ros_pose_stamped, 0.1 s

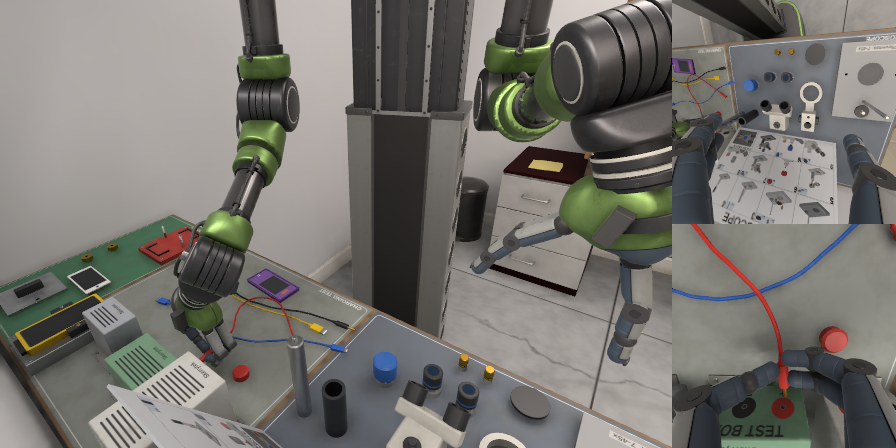R 360 -224 32, 1 0 -100, 13 99 0, 4, tips 0 -13 128, 12 6 130, -12 10 130. L 330 281 299, -5 -30 -95, 31 90 -30, 126, tips 0 75 145, 12 -74 147, -12 -74 147. Base. Camera 700 222 569, -78 -40 -48, -43 90 -5
right_pose: {position: {x: 0.3596, y: -0.2244, z: 0.0319}, orientation: {x: 0.063, y: 0.998, z: -0.001, w: 0.003}}
right_gripper: {position: 0.0038}
right_thumb: {thumb_x: 0.0000, thumb_y: -0.0128, thumb_z: 0.1281}
right_index: {index_x: 0.0115, index_y: 0.0062, index_z: 0.1304}
right_middle: {middle_x: -0.0115, middle_y: 0.0100, middle_z: 0.1300}
left_pose: {position: {x: 0.3299, y: 0.2805, z: 0.2989}, orientation: {x: 0.158, y: 0.976, z: -0.153, w: 0.000}}
left_gripper: {position: 0.1261}
left_thumb: {thumb_x: 0.0000, thumb_y: 0.0752, thumb_z: 0.1454}
left_index: {index_x: 0.0115, index_y: -0.0741, index_z: 0.1465}
left_middle: {middle_x: -0.0115, middle_y: -0.0741, middle_z: 0.1465}
base: {forward: 0.0000, left: 0.0000, turn_left: 0.000}

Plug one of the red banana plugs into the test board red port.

right_pose: {position: {x: 0.3631, y: -0.2248, z: 0.0304}, orientation: {x: 0.089, y: 0.996, z: -0.004, w: 0.021}}
right_gripper: {position: 0.0000}
right_thumb: {thumb_x: 0.0000, thumb_y: -0.0109, thumb_z: 0.1271}
right_index: {index_x: 0.0115, index_y: 0.0039, index_z: 0.1289}
right_middle: {middle_x: -0.0115, middle_y: 0.0088, middle_z: 0.1288}
left_pose: {position: {x: 0.3298, y: 0.2806, z: 0.2989}, orientation: {x: 0.158, y: 0.976, z: -0.152, w: 0.001}}
